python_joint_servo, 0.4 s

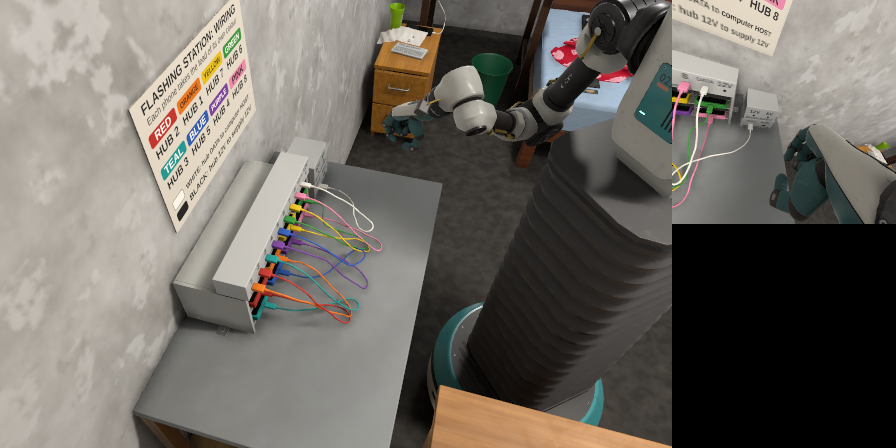R joints -7 21 132 -13 -105 73, 343 -367 999, 16 7 -99, 36 -93 -1, 11, tips 18 29 106, 18 65 108, 7 44 74, -10 40 66, -21 39 59. Torso joints 438. Base. Camera 832 405 1768, -25 -60 -76, -92 39 0
arm.servo_j([-0.119, 0.358, 2.308, -0.227, -1.839, 1.266])
arm.gripper.move(0.011)
arm.move_thumb(0.018, 0.029, 0.106)
arm.move_index(0.018, 0.065, 0.108)
arm.move_middle(0.007, 0.044, 0.074)
arm.move_ring(-0.010, 0.040, 0.066)
arm.move_little(-0.021, 0.039, 0.059)
torso.move(0.438)
base.move(0.000, 0.000, 0.000)

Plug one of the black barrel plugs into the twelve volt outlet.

arm.servo_j([-0.119, 0.356, 2.309, -0.229, -1.840, 1.264])
arm.move_index(0.018, 0.066, 0.107)
base.move(-0.049, -0.054, -0.002)
